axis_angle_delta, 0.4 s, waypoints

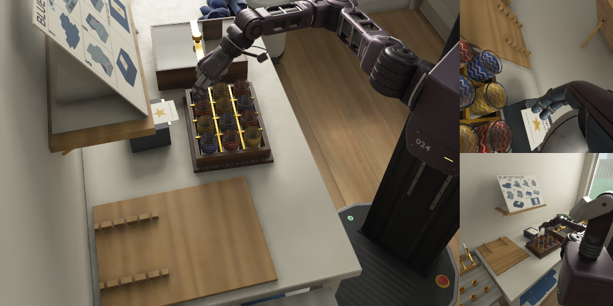R 258 -574 141, 17 -31 -93, 99 6 16, 59, tips 13 4 104, 20 75 105, 5 76 105, -8 34 55, -18 33 50. Base. Camera 940 117 1102, -46 -41 -79, -67 74 0

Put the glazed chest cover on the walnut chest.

position: -5.9 -7.3 -0.1; rotation: 0.28 0.09 -0.95 25.0; gripper: 5.8; thumb: 0.0 0.0 0.0; index: 0.0 0.0 0.0; middle: 0.0 0.0 0.0; ring: 0.0 0.0 -0.1; little: 0.1 0.0 0.0
base: 0.0 0.0 0.0
